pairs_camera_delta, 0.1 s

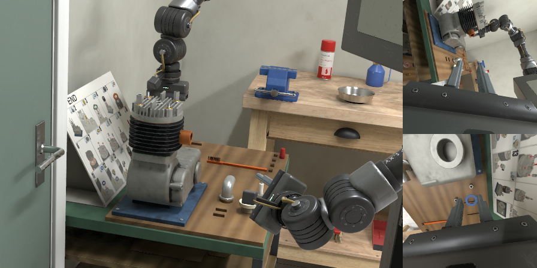R -101 -34 1907, -7 95 31, -98 -12 15, 28. L 112 107 1362, -35 -23 91, 54 -84 0, 30. Base. Camera 1542, 8 -95 -31

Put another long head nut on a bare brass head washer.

R: position x=-1 y=+46 z=+30 rotation rx=+0.5 ry=-12.1 rz=-3.7 | L: position x=+0 y=+0 z=+0 | base forward=+0 left=+0 turn_left=+0.0
